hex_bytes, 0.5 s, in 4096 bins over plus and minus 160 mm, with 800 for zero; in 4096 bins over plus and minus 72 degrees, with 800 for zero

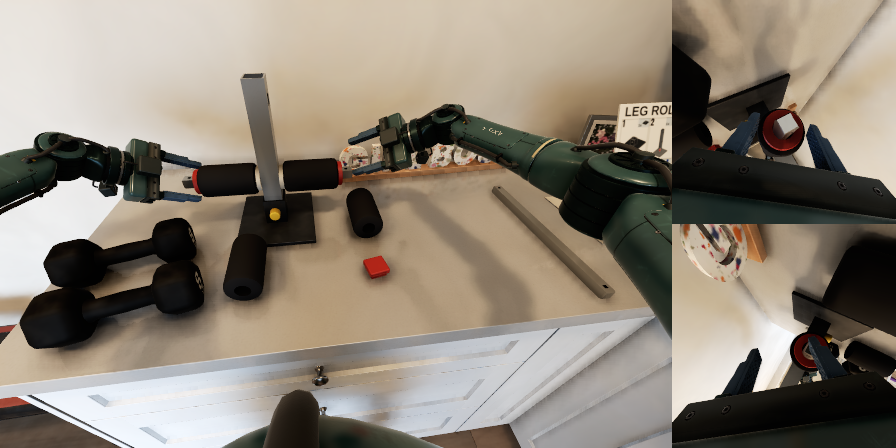R 47 293 596, -86 45 25, 11 64 -76, 66. L -311 316 521, 65 54 53, -8 -65 76, 66. Base. Head -7 40. Camera 442, 0 64 77, 100 0 0

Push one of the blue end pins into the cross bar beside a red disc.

71E9D56B967385D768C3A71473959E8717F67F6C38800800800800800
